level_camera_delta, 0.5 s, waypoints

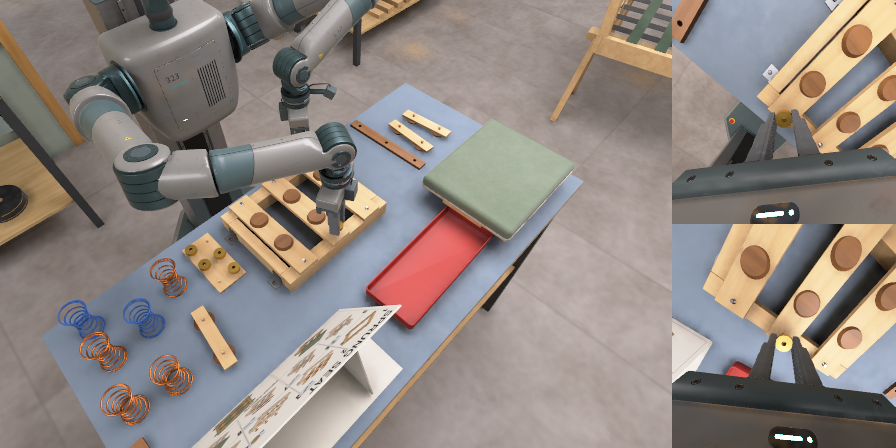R -15 816 577, 0 100 0, 30 0 95, 27. L -110 815 827, 0 100 0, 12 0 -99, 27. Base. Camera 1771, -2 82 58, 100 2 0

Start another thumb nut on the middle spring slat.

R498505499500500500487 L500504500500500500487 B500500500
